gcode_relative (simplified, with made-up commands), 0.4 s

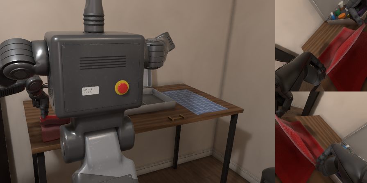R 361 -121 90, -2 0 -100, 96 26 -2, 0, tips 16 31 124, 23 47 125, 6 46 125, -10 43 56, -22 42 51. L 365 132 89, -1 0 -100, -95 32 1, 0, tips 15 -32 124, 23 -47 124, 4 -46 125, -10 -43 56, -22 -42 51. Base. Camera -786 239 560, 85 -44 -30, -45 -89 4

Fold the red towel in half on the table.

T1 G91 G1 X-46.9 Y1.5 Z-37.2 A0.0 B0.0 C0.0 S0.5
T2 G91 G1 X-47.5 Y2.1 Z-37.2
